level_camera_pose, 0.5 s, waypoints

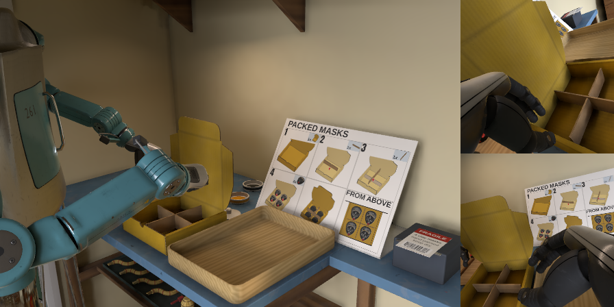R -128 359 942, -42 58 70, 86 0 51, 34, tips 15 22 124, 24 71 125, 6 71 125. L -240 452 1255, 15 97 -19, -98 13 -11, 26, tips 15 -26 124, 21 -67 125, 4 -68 125. Base. Camera 571, -1 29 96, 100 3 0
R468590486458558570586500551034t500500500i500500500m500500500 L440613564515597481402513489026t500500500i500500500m500500500 B500500500

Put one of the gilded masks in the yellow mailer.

Rt500501500 L434611572520596478412508453027
